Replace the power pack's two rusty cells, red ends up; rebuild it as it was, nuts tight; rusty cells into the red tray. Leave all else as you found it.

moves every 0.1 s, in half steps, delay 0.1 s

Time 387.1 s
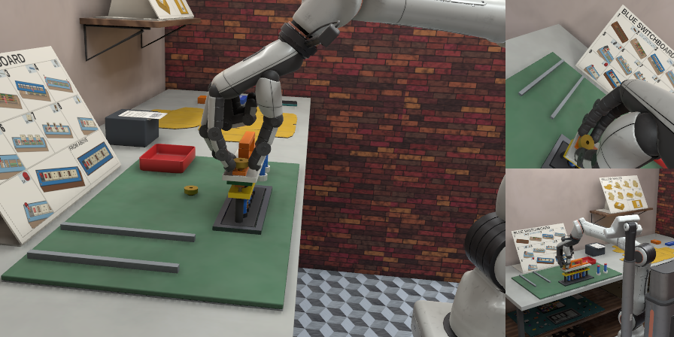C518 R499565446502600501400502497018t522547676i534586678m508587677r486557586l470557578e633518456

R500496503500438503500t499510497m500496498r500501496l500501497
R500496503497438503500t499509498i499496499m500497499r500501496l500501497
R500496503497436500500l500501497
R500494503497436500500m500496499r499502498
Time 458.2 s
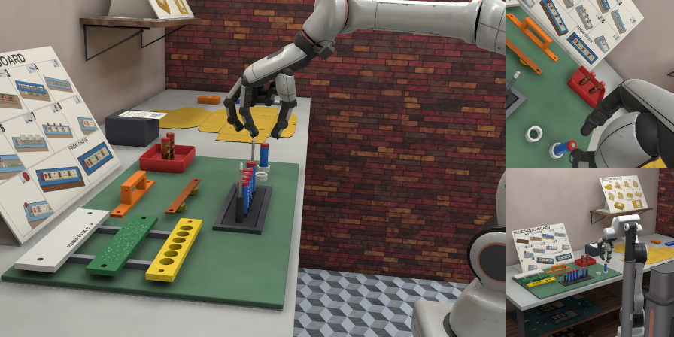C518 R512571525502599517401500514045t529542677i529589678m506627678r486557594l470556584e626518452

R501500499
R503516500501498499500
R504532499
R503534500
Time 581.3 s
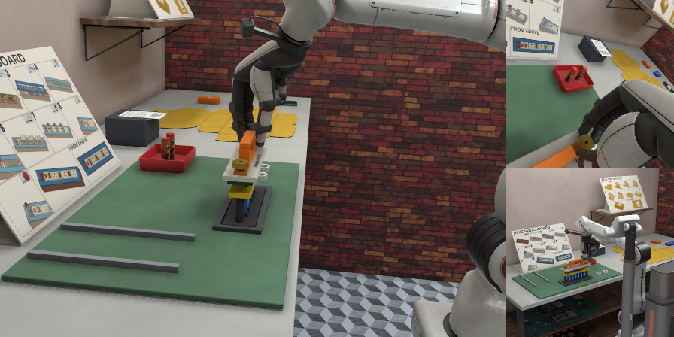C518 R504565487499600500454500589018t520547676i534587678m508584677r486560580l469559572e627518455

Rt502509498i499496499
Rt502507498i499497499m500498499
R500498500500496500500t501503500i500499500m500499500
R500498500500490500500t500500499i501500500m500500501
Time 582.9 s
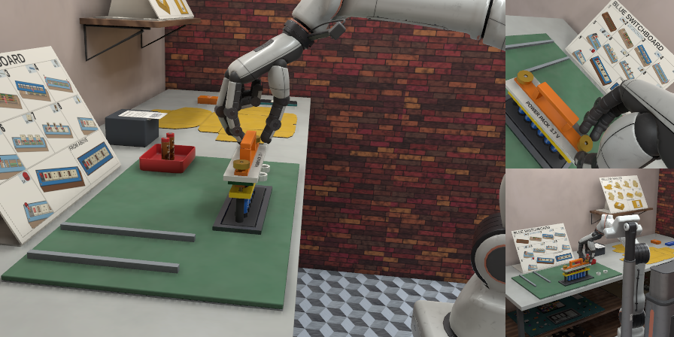C518 R505565488500600502406500467028t521542676i534591678m508591677r486558590l470555581e626518453

R500502500499450499500l501499505
R501502501497474500500r500500503
Rr500499502
hold
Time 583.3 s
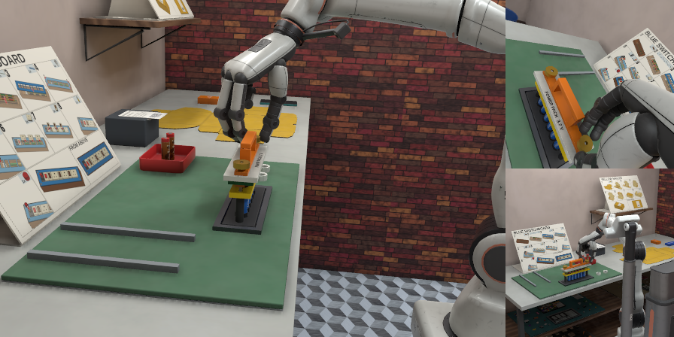C518 R505565487500600501413500451029t521541676i534592678m508592677r486558594l470555584e619518457

R500500500
Rt500504500i500495500m500496500
R500500500500502497500
R501500499500506497500t500504500
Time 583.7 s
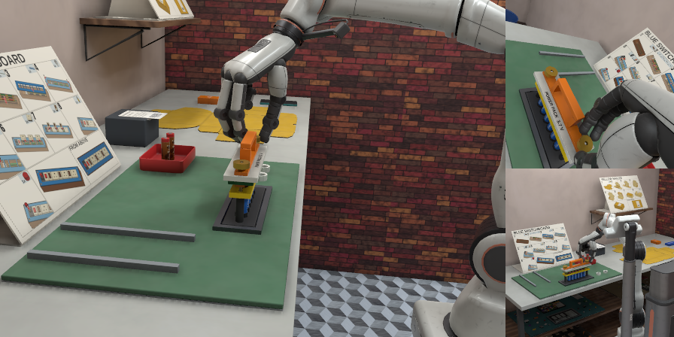C518 R505565488501600500412501452023t522544676i534588678m508589677r486557594l470555584e619518457

R501500499499508499500t500503499r500500499
R503498500500518500500t501515496i498494498m500495498r500501496l501501498
R500500500500542500500t503526491i498488495m500490495r500500496l501501496
R501498499501562501500r500500496
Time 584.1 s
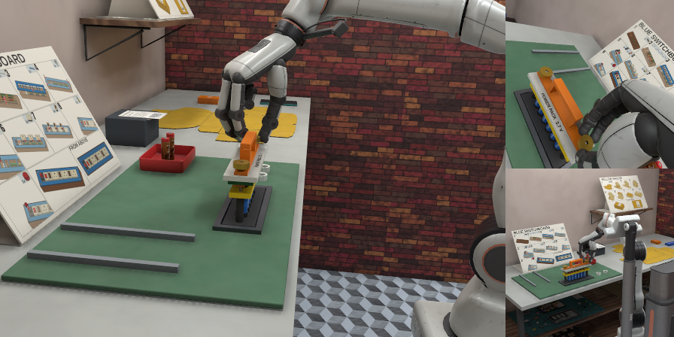C518 R505565488502600499405502468017t520547676i534586677m509585676r486557591l470556582e623518455

R501498499501566501500t504524492i498487496m500491497r500500496l501501496
R501496499501564501500r500500496l501501497
R499498499501562501500r500501496l501501497
R499498499501562501500t504522493i498488496m499492497r500501496l500501497
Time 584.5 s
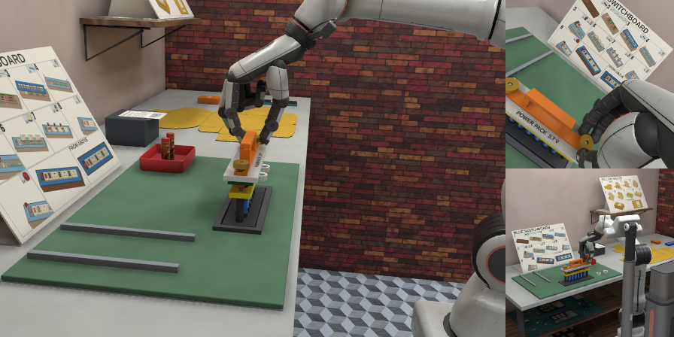C518 R505565487501600499401502516017t520547676i534586677m509585676r486557586l470557578e632518451

R499498499501562501500t504520494i498490497m499494497r500501496l500501497
R500498500503560500500t504518495m500495498r500501496l500501497
R500498500501560499500t504516495i498491497l500501497
R497498500501570499500t503515496m500496499r499501497
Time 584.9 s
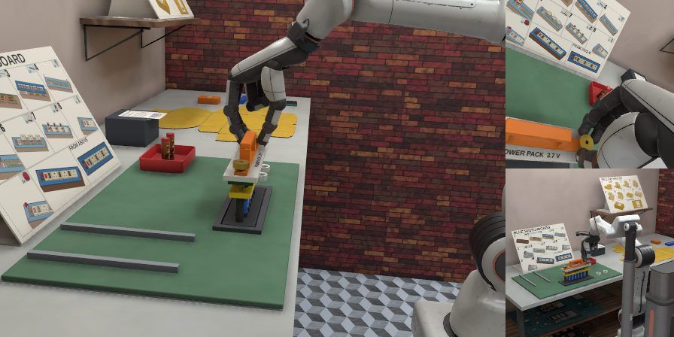C518 R505565487500600498424501564017t521547676i534586678m509585676r486559581l469559573e634519453

R497500500501578499500t503514496i498492498r499502498
R499498501501568499500t503513497m500497499
R499498501501536499500t503512497i499493498r500502499
Rt502511497m500498499
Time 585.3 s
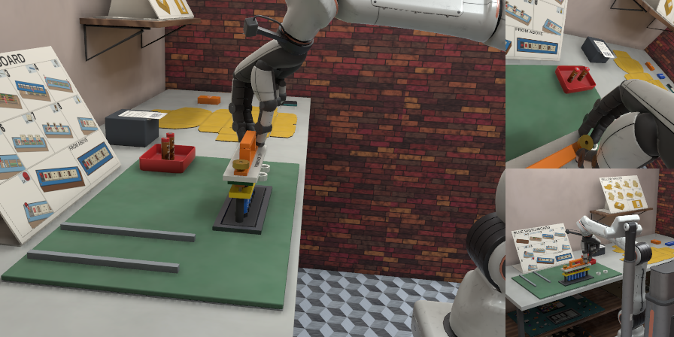C518 R504565487499600499454500589018t521546676i534586678m509585677r486560580l469559573e627518455

Rt502510497i499494498
Rt502509497i499495498m500499499
Rt502506499i499497499
R501500501500496500500t500501500i500499500m500499500
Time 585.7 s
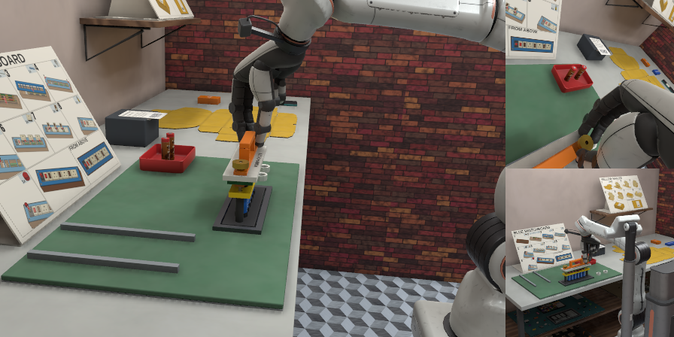C518 R504565487500600499454501589018t521546676i534586678m509585676r486561579l469559572e626518455

R501498501500478500500t500499500i500501500m500501500
R500498500500448500500t500499500i500501500m500502500
R500500500500428500500t500499500i500502500m500503500
R503498500499428501500t500498500i500503500m500503500
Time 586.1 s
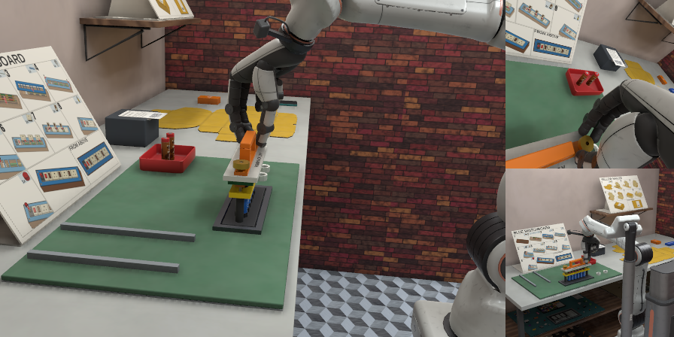C518 R504565487502600499422502563023t521543677i534588678m509588677r486561579l469559572e632518454

R503498500500436503500i500503500
R501498501500438503500
R501498501500438503500m500501501r500499502l501498503
R501498501499438501500i500501500m500501501r500497509l501496504
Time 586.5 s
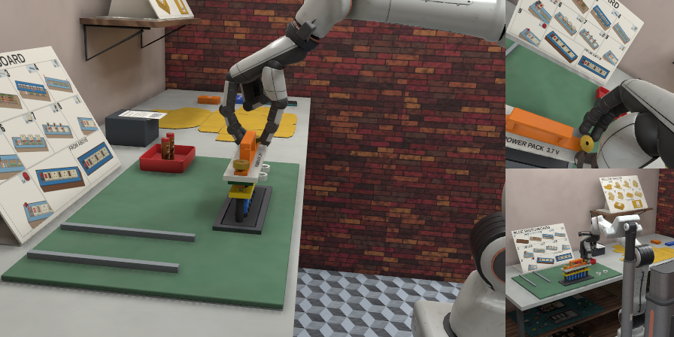C518 R505565487502600500403502526026t521542676i534591678m509590677r486560580l469559573e633519451

R501498501499440501500m500502501r500499507l501498507
R501500501499438501500t500499500r500499504l500499505
R501500501499436501500r500500503
R500500500497434500500l500500502
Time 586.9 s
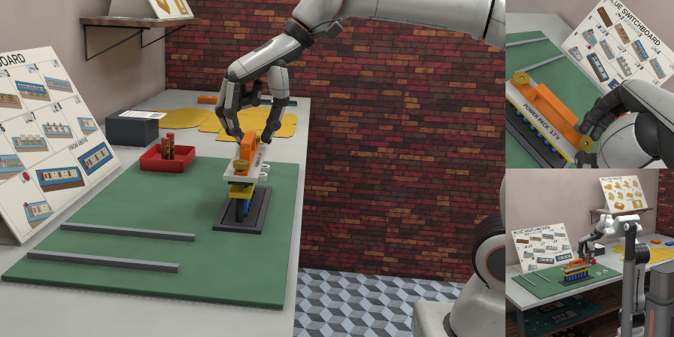C518 R505565487501600501402501478028t521542676i534591678m509591678r486558588l469556580e626518453

R500500500497440500500t501500500r500500503l501500502
R500500500497464500500r500500503l501500502
Rr500500503l500500503
R501500499499498499500
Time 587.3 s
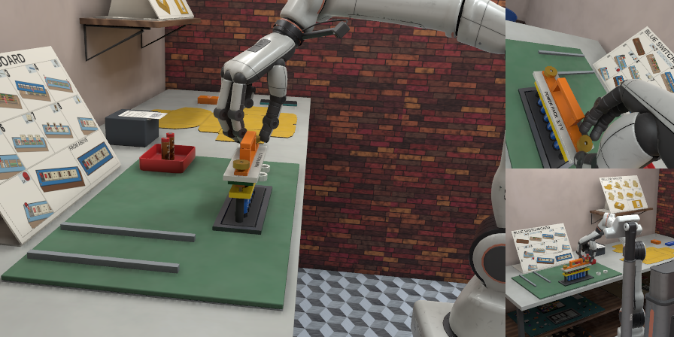C518 R505565487500600500413501451028t521541676i534591678m509591678r486558592l470556583e619518457

Rr500499502l500500502
hold
hold
R501498501500502500500t500503500i500497500m500497500
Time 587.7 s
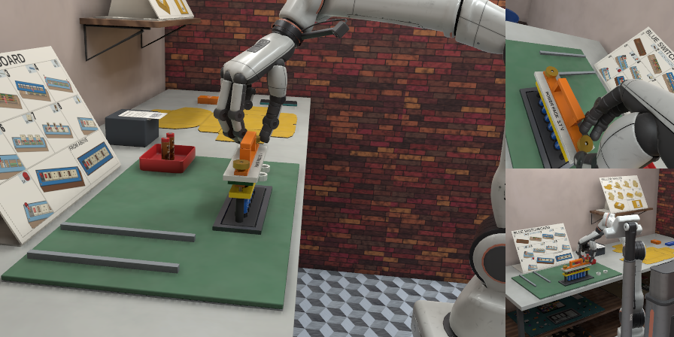C518 R505565487501600500413501451028t521541676i534591678m509591678r486557594l469556585e619518457

R503500500500504500500t500504500i500496500m500496500
R503500500500506500500t500504500i500495500m500495500
R501498499500512500500i499499500m500499500
R500500500500534500500t501512497i499496499m500496498r500500497l501500497
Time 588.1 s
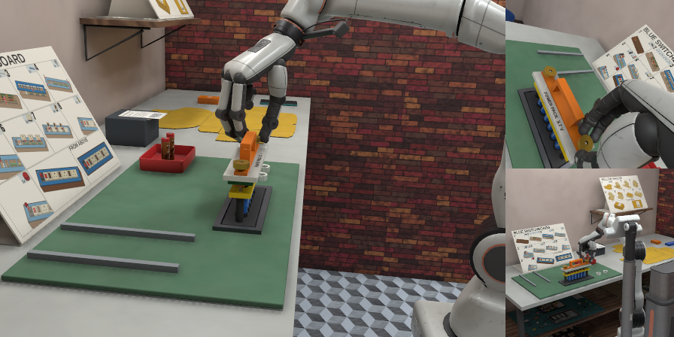C518 R505565487501600500410501456021t521544677i534587678m509587678r486557594l469556585e620518456

R500500500500556500500t502521493i498491497m500492496r500500496l501501496
R501498499500564503500t503521493r500500496
R501498499501564501500i499490497m500492497r500500496l501501496
R501498499501564501500t504518495r500500496
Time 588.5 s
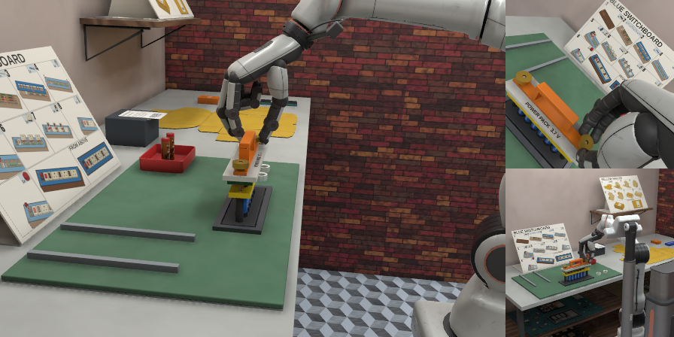C518 R505565488501600499400502506017t520547676i534587678m509585677r486557588l470557579e630518452

R500498497501562501500r499500496l501501497
R500498497501560501500i498491497m499493498r499501496l500501497
R499498499501560499500t503516495i498492498m499494498r500501496l500501497
R499498499501560499500t503515496i498493498m500495498r500501496l500501497
